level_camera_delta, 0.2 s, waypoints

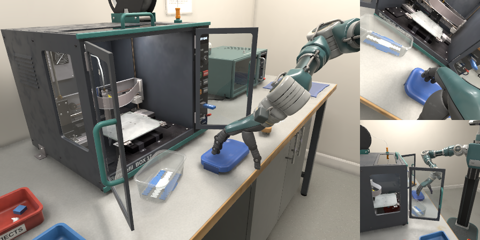R 143 381 617, -5 100 -4, -78 -1 62, 96, tips 15 -17 120, 21 111 121, 6 108 124, -12 112 119, -28 109 99. Camera 427, -1 39 92, 100 2 0

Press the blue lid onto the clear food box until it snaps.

R490486568499499501500t500499500i500500499m498503499r500501500l501500500
